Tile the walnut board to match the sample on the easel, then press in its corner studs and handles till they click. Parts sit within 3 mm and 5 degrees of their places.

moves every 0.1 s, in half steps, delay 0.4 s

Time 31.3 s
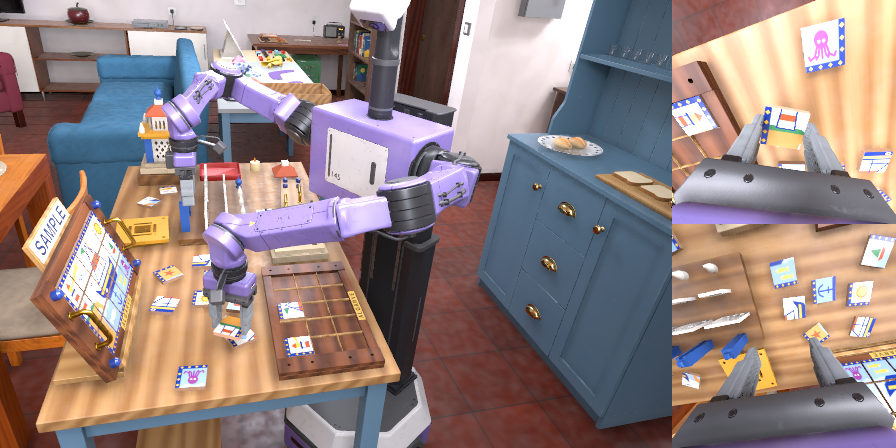C528 R414633525501600500523500403067e422575609 L460665440499600499405499531055e537584431

L639504501500584497500
L622510501501570499500
L600516500501556499500
L564520500501534499500
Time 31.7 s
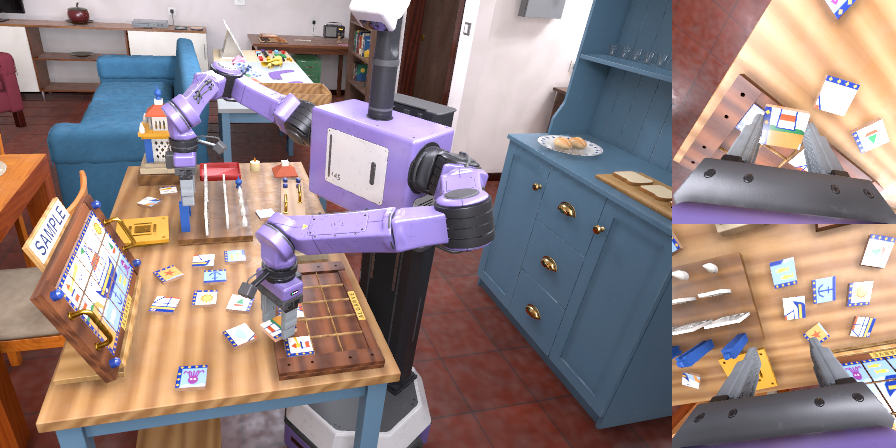C528 R414633525501600500523500403067e422575609 L484663440499600500437500578055e560584422

L531522500
L508516500499506499500
hold
hold
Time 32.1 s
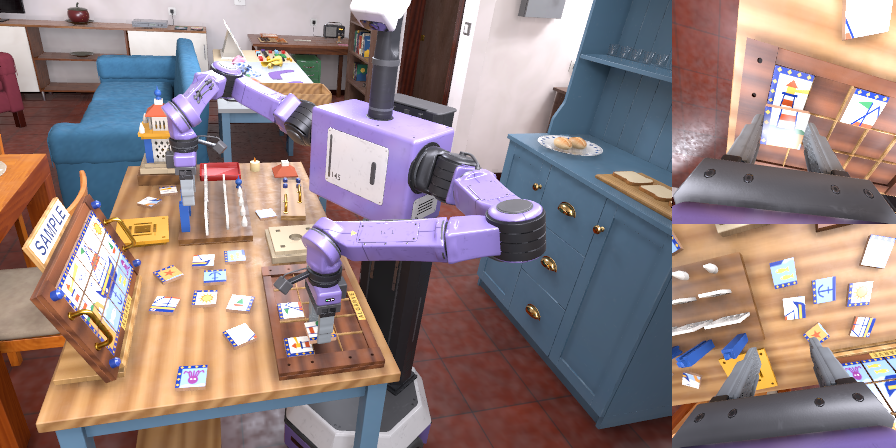C528 R415633525501600500523500403067e422575609 L505665440499600500473499596055e582587421

hold
L500510500500498500500
L499520501
L499530501
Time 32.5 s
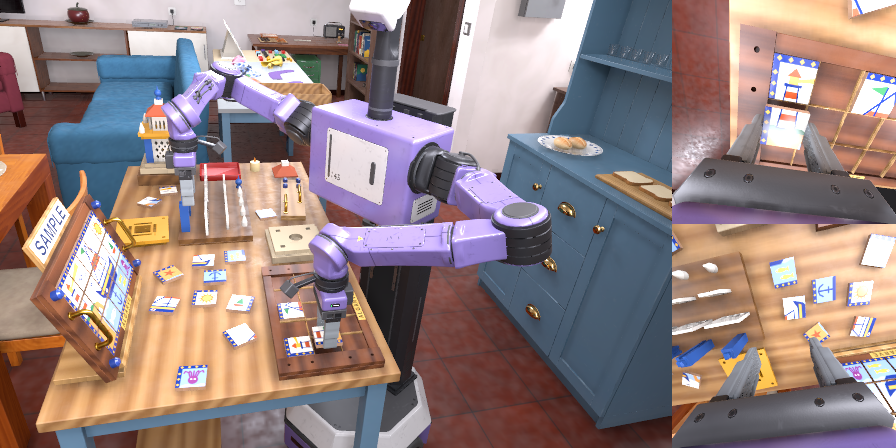C528 R414633525501600500523500403067e422575609 L507668441500600500478500597055e585589421

L500528500
L500520500
L501510501
Le500508500
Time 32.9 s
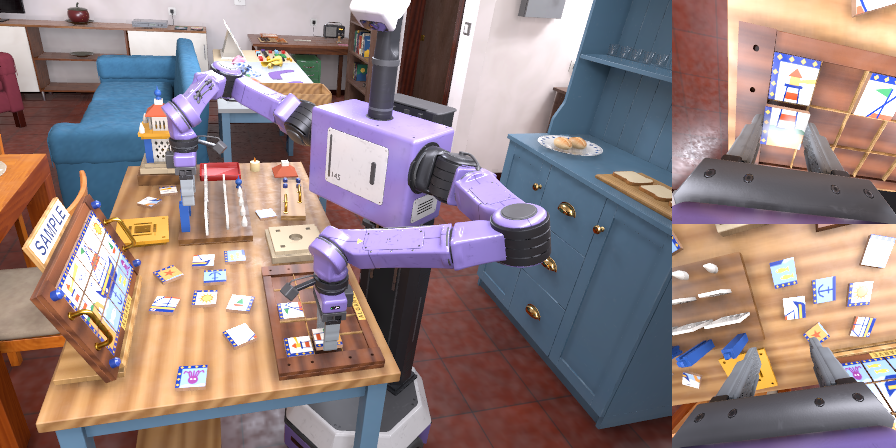C528 R414633525500600500523500403067e422575609 L507670441500600500477500597055e585589421

hold
hold
hold
L500502500501500501512
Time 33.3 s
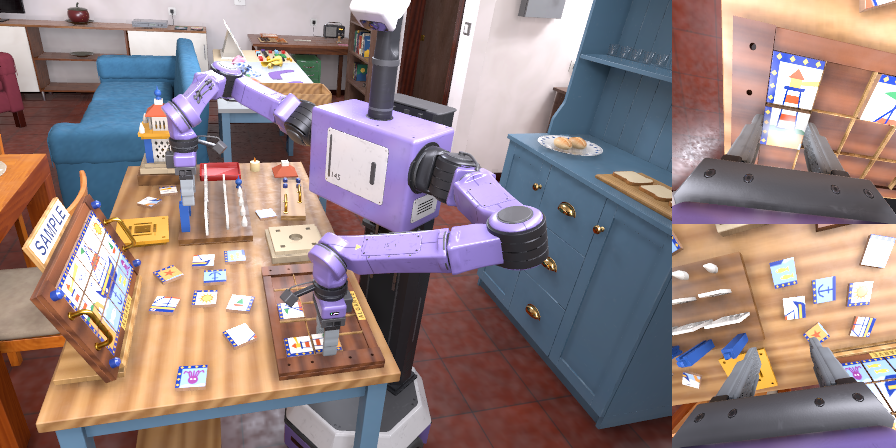C528 R414633525500600500523500403067e422575609 L507673441500600500477500597055e584591421

hold
hold
hold
hold
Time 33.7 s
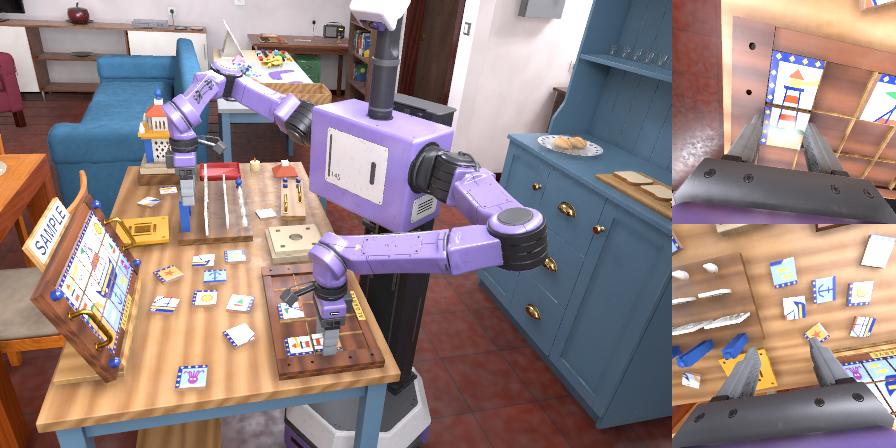C528 R414633525500600500523500403067e422575609 L507673441500600500477500597055e584591421

hold
R506518494 L501480499
R513540487500502500500 L501458499
R520568480500504500500 L507432496500496500500
R524586478 L517418491501488499500
R527602476500504500500e481512462 L539406480501482499500
R527612476500504500500e478518456 L562402468501476499500
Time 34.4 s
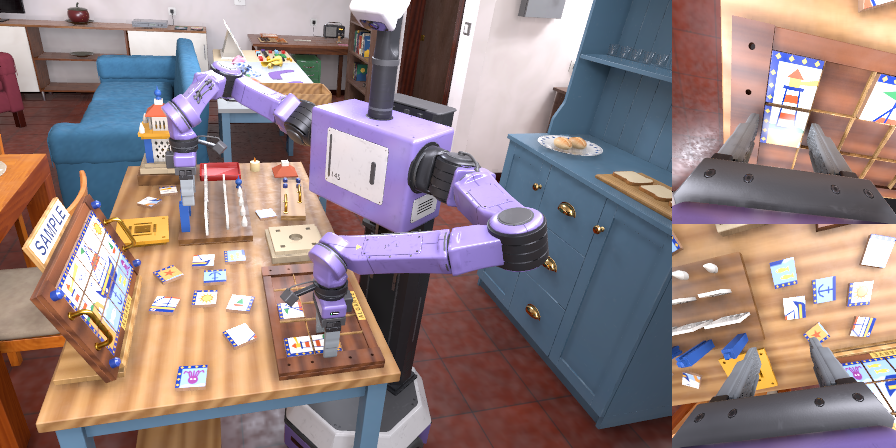C528 R415634525500600500523500403067e422575608 L507672441500600500477500597067e584591421

R524612478499504501500 L584408456500474500500
R518602484499504501500 L597418449499472499500
R513586490 L605430446500470497500
R506566494 L608438443500470497500
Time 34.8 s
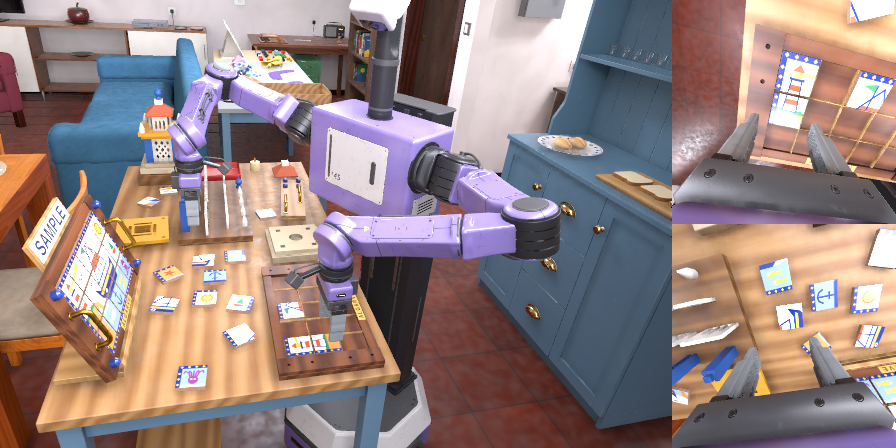C528 R418648521501600500521500402067e420575603 L510659439500600500471500596067e590586423

R501542499 L612446442501470499500
R500518500500502500500 L614454440501470499500
L611464443500472497500
L602472446500474497500
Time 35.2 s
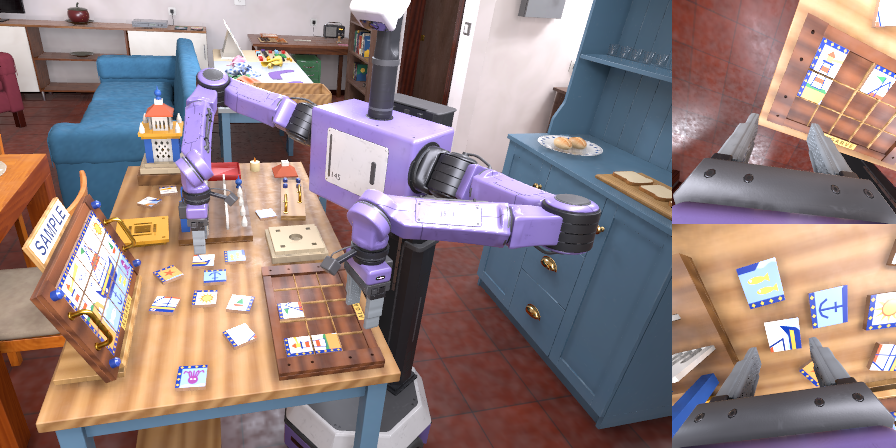C528 R422666518500600501519501402067e416578595 L525644431499600500456500590067e610588430

L584484456500478497500
L565494465500482497500e530520535
L539500480
R500500500 L520502488500494497500
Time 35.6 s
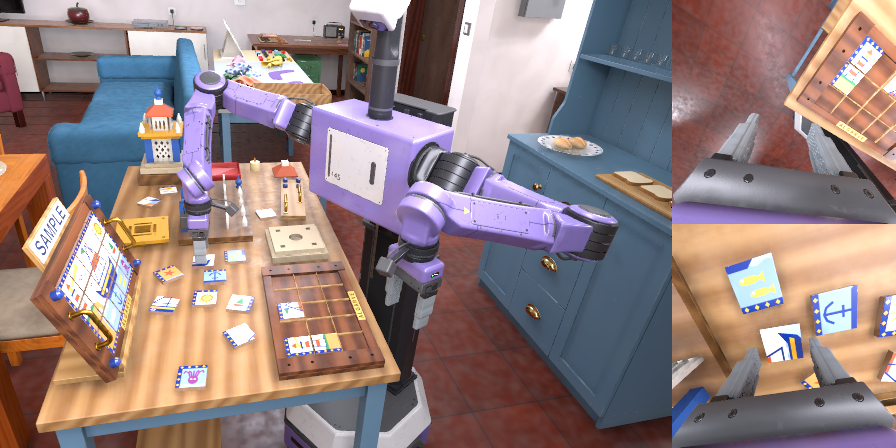C528 R422671518500600501518501402067e416579593 L545635421499600500441499581067e625598441

L506500497
hold
hold
R501510501497502500500
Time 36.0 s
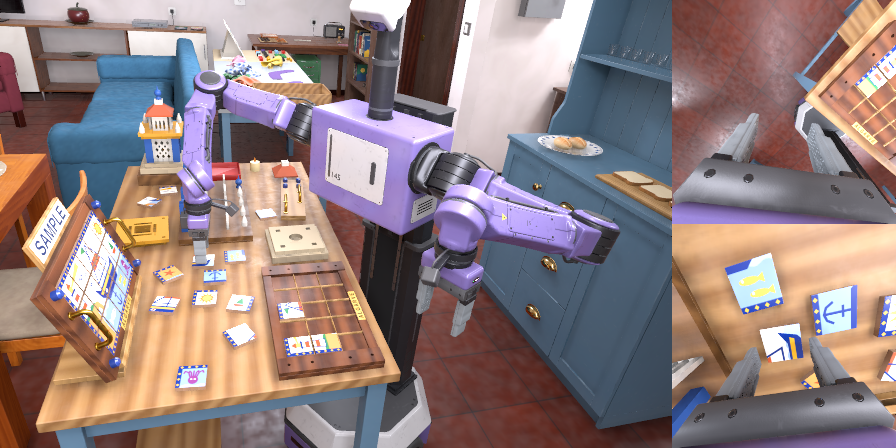C528 R422671518500600501518501402067e416580593 L557633415500600500432499573067e630603448

R503522503
R503530503
R501530501
R500522500
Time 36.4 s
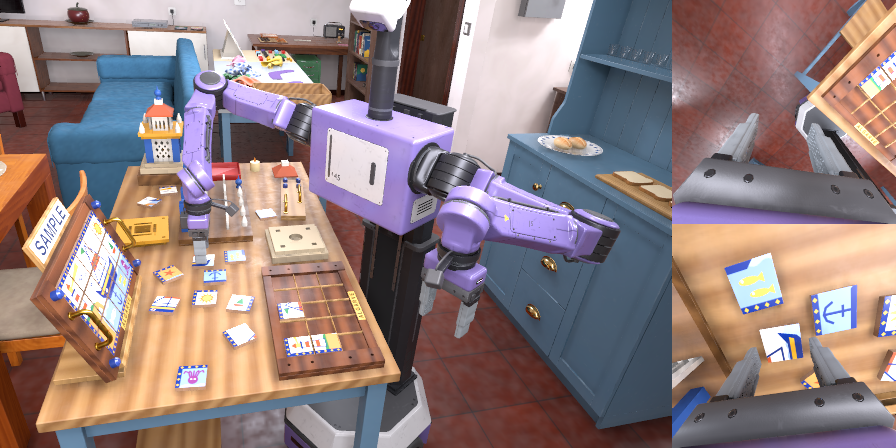C528 R422671518500600501518501402067e416580593 L558633414500600500431500573067e630603448

hold
hold
hold
R499500501500500500460
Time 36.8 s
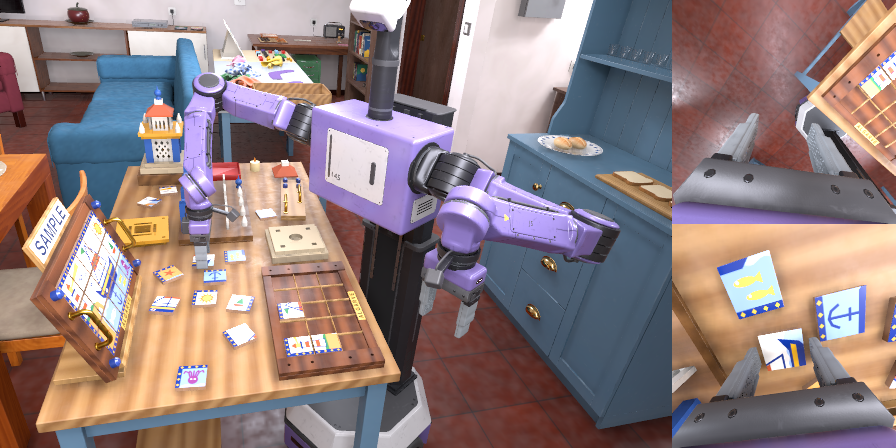C528 R422676518500600499517499401067e415581592 L558633414500600500431500573067e630603448

R499500501500500500460
R500500500500500500490
R500500500500500500490
R500496500500500500490e500504503
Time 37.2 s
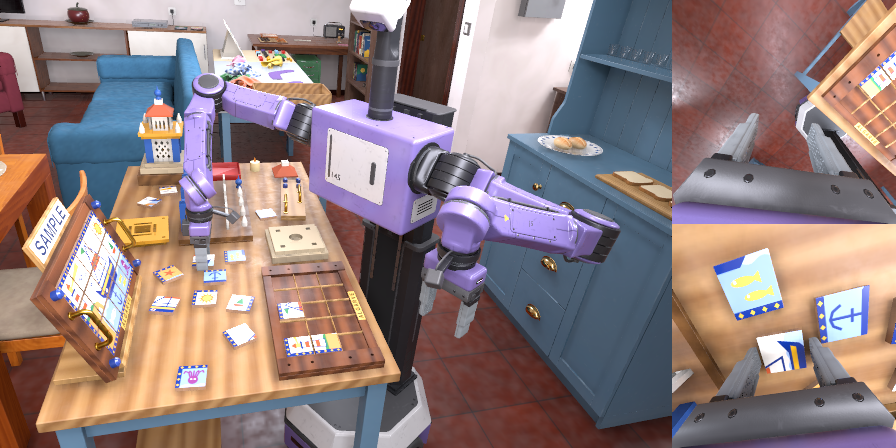C528 R422677518500600499517499401062e415581591 L558633414500600500431500573067e630603448

R500484500e502500507
R504468499500498500500e503494511
R525456488500484500500e503484500
R555450475500466500500e501478482
R590454459500444500500e499472449
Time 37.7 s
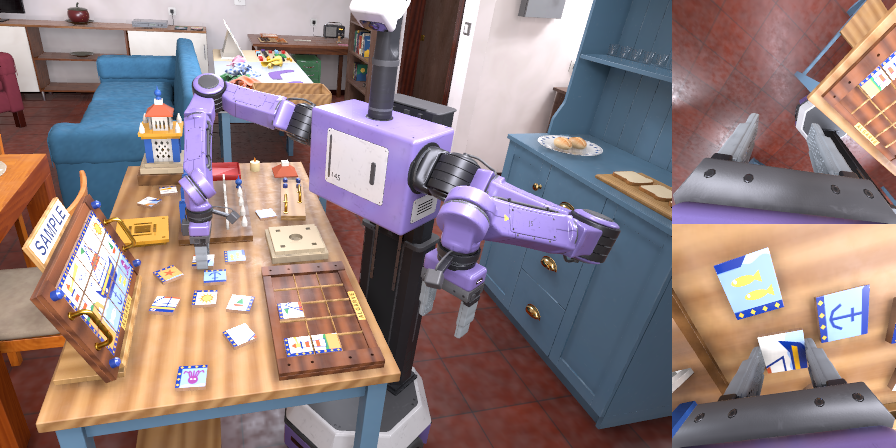C528 R422677518500600499517499401055e415581592 L558633414500600500431500573067e630603448

R615464447501428501500e497470422
R631476440500416500500e500474400
R635482439500412500500e504480390
R638488439499408499500e514490377
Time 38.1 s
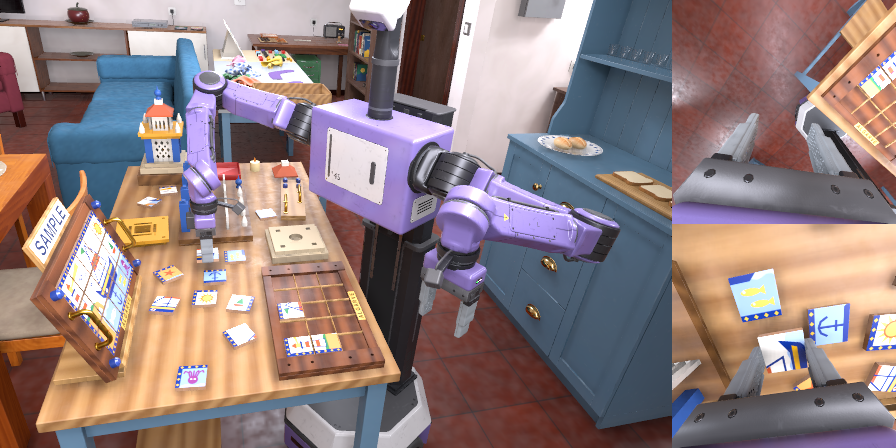C528 R428669516500600499529499404055e415579592 L558633415500600500431500573067e631602448

R639490440499408499500e522492374
R639494437499408499500e532500369
R639496437500408500500e540508369
R640500436501412499500e550520368
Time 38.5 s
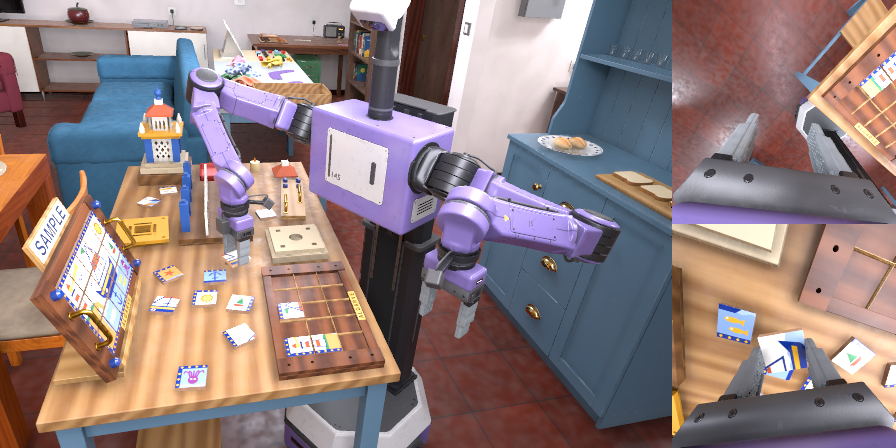C528 R450665505499600500571500430055e416574576 L558633414500600500431500573067e630602448

R636504437500418497500e559526376
R621510444499432499500e559530393
R600514455499446499500e554530416
R563518472499466499500
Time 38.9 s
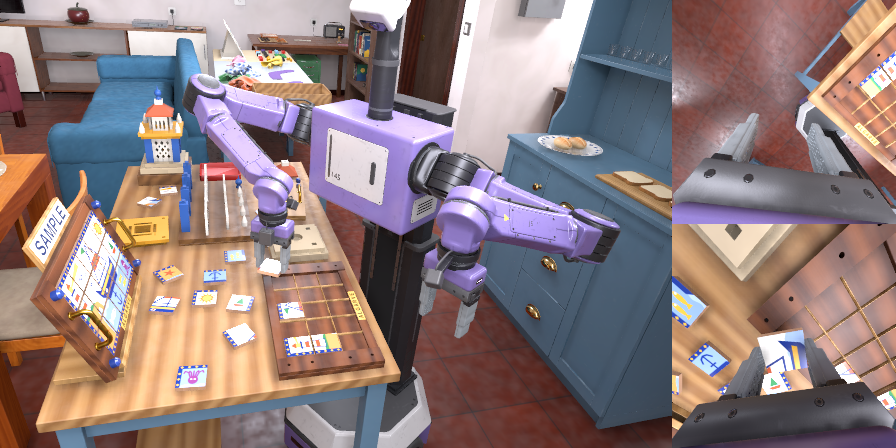C528 R474664495499600500598501479055e421574553 L558633414500600500431500573067e630603448

R528520485
R506514494
hold
hold
